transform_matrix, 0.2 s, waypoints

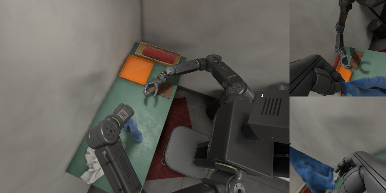R 484 -121 1000, -21 98 -3, 98 21 0, 37, tips 13 14 105, 17 64 105, 3 64 105, -10 65 102, -23 66 92. L 523 90 1187, 26 -16 -95, 37 93 -5, 0, tips 13 -32 106, 17 -43 106, 7 -41 106, -11 -38 102, -23 -40 92. Base. Camera 383 213 1783, 15 -36 -92, -93 -36 -1
right matrix: -0.008 0.978 -0.209 0.484 0.033 0.209 0.977 -0.121 0.999 0.001 -0.034 1.000; gripper: 0.037; thumb: 0.013 0.014 0.105; index: 0.017 0.064 0.105; middle: 0.003 0.064 0.105; ring: -0.010 0.065 0.102; little: -0.023 0.066 0.092
left matrix: -0.891 0.369 0.265 0.523 0.337 0.928 -0.157 0.090 -0.304 -0.051 -0.951 1.187; gripper: 0.000; thumb: 0.013 -0.032 0.106; index: 0.017 -0.043 0.106; middle: 0.007 -0.041 0.106; ring: -0.011 -0.038 0.102; little: -0.023 -0.040 0.092
base: 0.000 0.000 0.000

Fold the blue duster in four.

right matrix: -0.029 0.971 -0.238 0.488 0.057 0.240 0.969 -0.119 0.998 0.015 -0.062 1.001; thumb: 0.013 0.014 0.104; index: 0.017 0.065 0.105; little: -0.023 0.065 0.092
left matrix: -0.891 0.369 0.265 0.521 0.337 0.928 -0.158 0.088 -0.304 -0.051 -0.951 1.187; thumb: 0.015 -0.059 0.094; index: 0.016 -0.030 0.100; middle: 0.004 -0.033 0.101
